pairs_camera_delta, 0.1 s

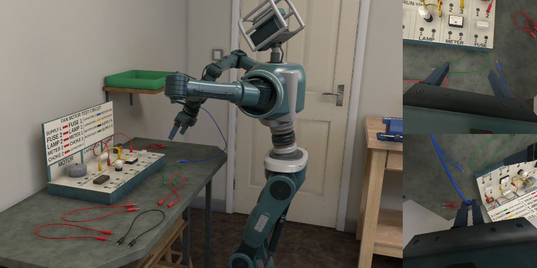R -44 -120 2028, -49 84 23, -40 2 -92, 11. L -108 1 1874, -45 77 44, 45 -23 86, 90. Base. Camera 701, 1 -96 -27

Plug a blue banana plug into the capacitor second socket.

R: position x=-1 y=-15 z=-5 rotation rx=-4.8 ry=+15.5 rz=+4.0 grip=-11 | L: position x=+11 y=+4 z=+13 rotation rx=+0.7 ry=+0.1 rz=+0.7 | base forward=+0 left=+0 turn_left=+0.0
